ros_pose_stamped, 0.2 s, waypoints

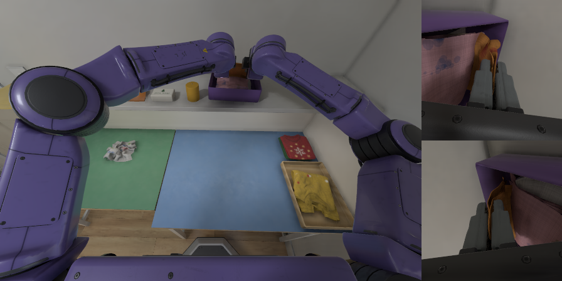R 714 -156 494, 87 -2 -50, -50 8 -86, 8. L 719 -52 497, 85 -14 -50, 51 -1 86, 8. Base. Head 0 50. Camera 128 0 741, 64 0 -77, 0 -100 0
right_pose: {position: {x: 0.7136, y: -0.1557, z: 0.4943}, orientation: {x: -0.586, y: 0.638, z: -0.345, w: 0.361}}
right_gripper: {position: 0.0084}
left_pose: {position: {x: 0.7192, y: -0.0519, z: 0.4974}, orientation: {x: 0.641, y: 0.584, z: 0.311, w: 0.389}}
left_gripper: {position: 0.0076}
base: {forward: 0.0000, left: 0.0000, turn_left: 0.000}
head: {pan: 0.000, tilt: 0.873}

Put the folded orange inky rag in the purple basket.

right_pose: {position: {x: 0.6913, y: -0.1538, z: 0.4809}, orientation: {x: -0.599, y: 0.652, z: -0.321, w: 0.336}}
right_gripper: {position: 0.0081}
left_pose: {position: {x: 0.6968, y: -0.0501, z: 0.4839}, orientation: {x: 0.653, y: 0.596, z: 0.291, w: 0.366}}
left_gripper: {position: 0.0066}
